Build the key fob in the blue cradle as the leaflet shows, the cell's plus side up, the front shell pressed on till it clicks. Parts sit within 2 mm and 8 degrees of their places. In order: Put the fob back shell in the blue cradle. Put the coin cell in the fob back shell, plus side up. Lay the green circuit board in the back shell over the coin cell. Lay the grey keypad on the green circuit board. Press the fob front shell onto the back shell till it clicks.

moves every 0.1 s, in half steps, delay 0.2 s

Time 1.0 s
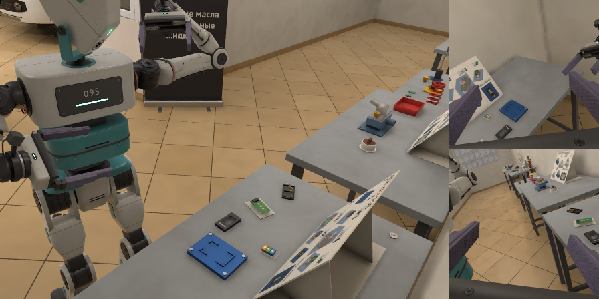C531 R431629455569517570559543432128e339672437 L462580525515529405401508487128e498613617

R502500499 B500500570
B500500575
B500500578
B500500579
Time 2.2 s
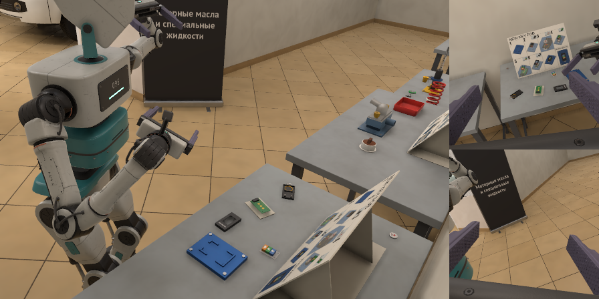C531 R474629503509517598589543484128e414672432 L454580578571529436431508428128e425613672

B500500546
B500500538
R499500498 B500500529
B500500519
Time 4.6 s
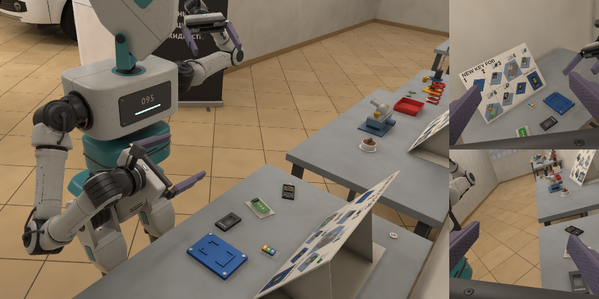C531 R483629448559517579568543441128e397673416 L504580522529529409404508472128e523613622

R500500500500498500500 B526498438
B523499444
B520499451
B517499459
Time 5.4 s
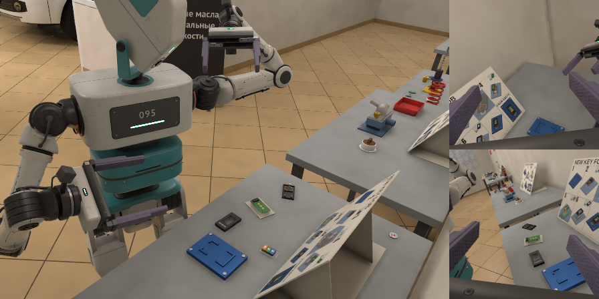C531 R469629420579517559548543424128e378672415 L512580485501529404400508502128e559613574

hold
hold
hold
hold
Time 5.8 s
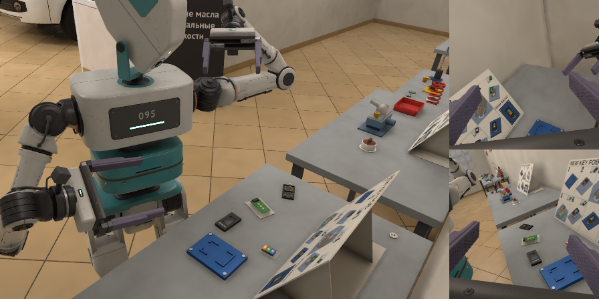C531 R469629420579517559547543423128e378672415 L512580484500529404400508503128e560613573

hold
L502502499
L509504495503500498500
L517510490508498498500
L523514488511498496500
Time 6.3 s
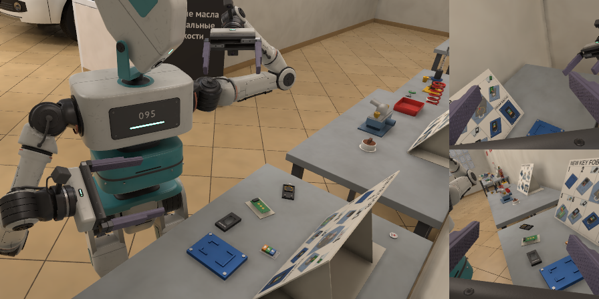C531 R469629420579517559547543423128e378672415 L512580484500530405400509503128e560613572

L530520484513498494500
L541528480516496495500e490492515
L549534480520496495500e486492520
L555540483522496494500e486492520
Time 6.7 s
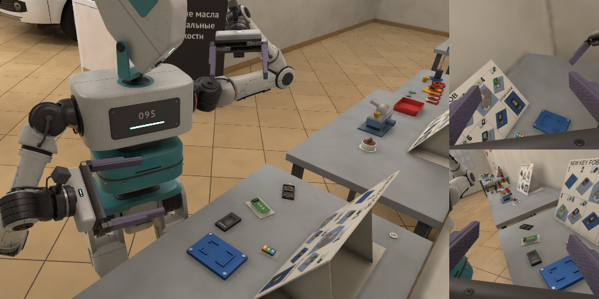C531 R469629420579517559547543423128e378673415 L519585480503540408401512502128e558612575

L564552482525496494500e484490519
L571560486526498493500e484492519
L573568493529498494500e480492526
L576576503530498496500e478490525
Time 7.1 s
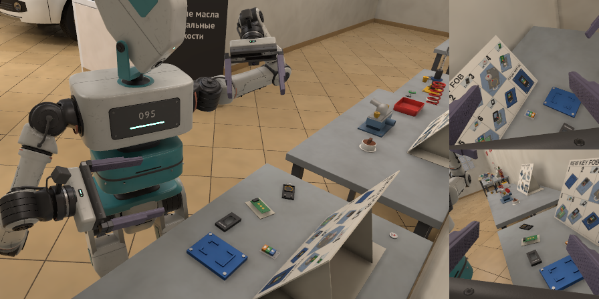C531 R469629420579517558547543423128e378672415 L531594476506554416401516503128e556610578

L579586511531498498500
L577592519529500499500
L574596530531500500500e477492523
L569600540530500503500e481498519
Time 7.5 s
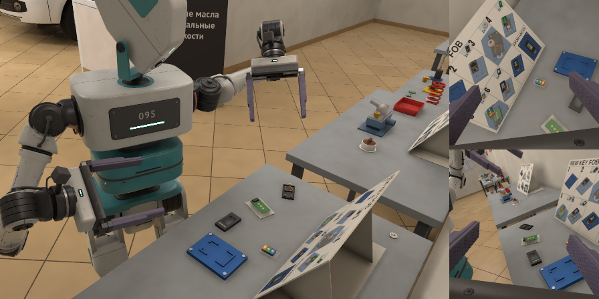C531 R469629420579517558547543423128e378673415 L548612477508571430402518507128e552609583

L561600547528502504500e479498520
L552600555528502504500e477496521
L542594561526502505500e479500520
L532588560523504507500e479500520
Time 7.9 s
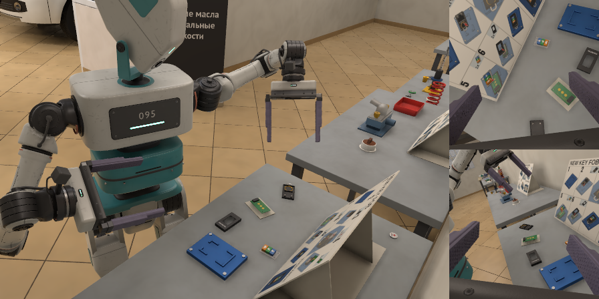C531 R469629420579517558547543423128e378672415 L562634485505585447402513512128e547608588

L524580560520504506500e482498513
L516572558517502506500e480498514
L511560549513502506500e484500512
L507548543511502507500e489500509
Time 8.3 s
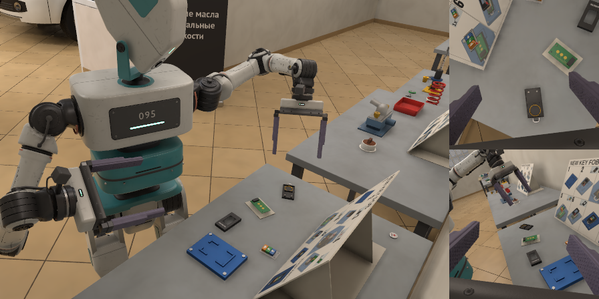C531 R469629420579517559547543423128e378673415 L569655500498593463402505517128e541607593

L503536533510502505500e495498503
L501522521e495500503
L499510510503500501500
hold
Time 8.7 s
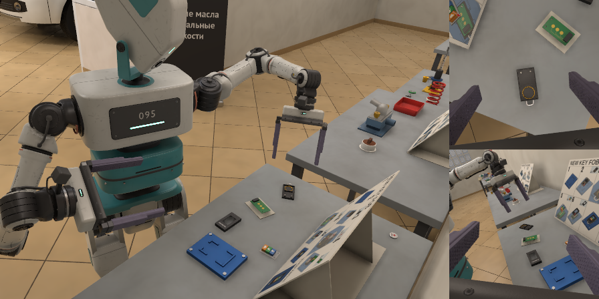C531 R469629420579517559547543423128e378672415 L570663507494595469402500518128e539607594

hold
hold
L501528502500500500460
L502558503500502500460
L502576503500502500460
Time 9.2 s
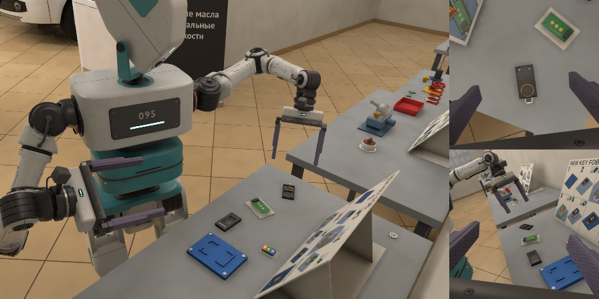C531 R469629420579517559547543423128e378672415 L570664508494595469402500518128e539607594

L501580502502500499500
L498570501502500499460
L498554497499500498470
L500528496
